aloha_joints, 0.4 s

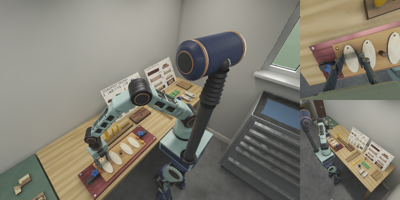R joints -61 45 -6 95 6 41 52, 325 442 62, 0 0 -100, 0 -100 0, 47. Torso joints 434. Base. Camera -179 559 942, 51 -56 -65, -74 -67 0
[-1.056, 0.777, -0.102, 1.651, 0.109, 0.715, 0.904, 0.34, 0.434, 0.000, 0.000, 0.000]

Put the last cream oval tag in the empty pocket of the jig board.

[-1.062, 0.788, -0.106, 1.652, 0.105, 0.705, 0.910, 0.27, 0.434, 0.000, 0.000, 0.000]
